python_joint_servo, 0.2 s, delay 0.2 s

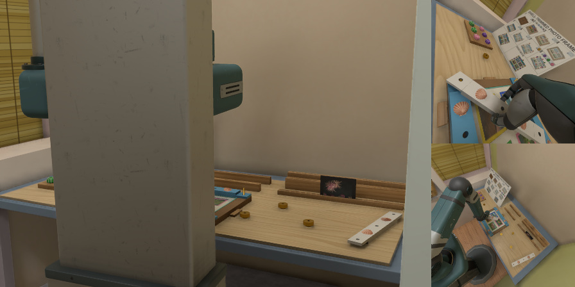R joints -32 67 114 -38 1, 453 264 863, 0 1 -100, 85 52 0, 17, tips 15 25 124, 15 68 125, 6 44 63. Torso joints 847. Base. Camera -751 -404 1259, 91 37 -19, 37 -93 -1
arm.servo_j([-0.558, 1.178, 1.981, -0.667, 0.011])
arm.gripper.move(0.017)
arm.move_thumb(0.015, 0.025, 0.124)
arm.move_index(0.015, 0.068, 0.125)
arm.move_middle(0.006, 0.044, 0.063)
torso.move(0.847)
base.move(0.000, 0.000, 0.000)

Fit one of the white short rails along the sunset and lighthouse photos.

arm.servo_j([-0.577, 1.194, 1.929, -0.640, -0.161])
arm.gripper.move(0.002)
arm.move_thumb(0.017, 0.038, 0.121)
arm.move_index(0.017, 0.055, 0.122)
